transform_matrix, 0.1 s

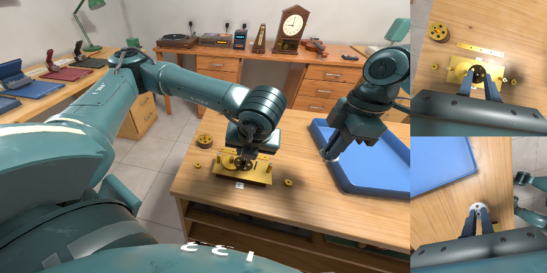R 518 -23 137, -1 0 -100, -92 -40 1, 12. L 413 154 106, 38 17 -91, 40 -92 0, 26. Base. Head 38 42. Camera 96 51 444, 59 46 -67, 61 -79 0
right matrix: 0.401 -0.916 -0.005 0.518 -0.916 -0.401 -0.004 -0.023 0.002 0.006 -1.000 0.137; gripper: 0.012
left matrix: 0.836 0.398 0.379 0.413 0.361 -0.918 0.166 0.154 0.414 -0.002 -0.910 0.106; gripper: 0.026
base: 0.000 0.000 0.000
head: 0.661 0.729

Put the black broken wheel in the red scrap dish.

right matrix: 0.401 -0.916 -0.005 0.518 -0.916 -0.401 -0.004 -0.023 0.001 0.006 -1.000 0.138; gripper: 0.007
left matrix: 0.836 0.397 0.379 0.413 0.361 -0.918 0.166 0.154 0.414 -0.002 -0.910 0.102
head: 0.659 0.729
